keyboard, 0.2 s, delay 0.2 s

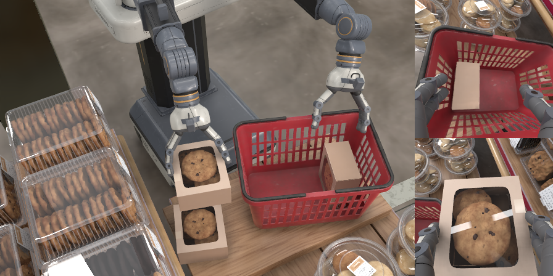R -86 928 692, 10 84 -53, -98 0 -18, 121, tips 0 -72 146, 12 66 147, -12 66 147. L 272 945 809, -14 80 -59, -98 -19 -4, 106, tips 0 62 145, 12 -61 147, -12 -61 147. Camera 1256, -5 77 64, 100 7 0

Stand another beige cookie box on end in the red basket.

R> d14 r7 w14 k2 q7 l2 x15 L> a14 r14 w1 i1 e2 j8 z3
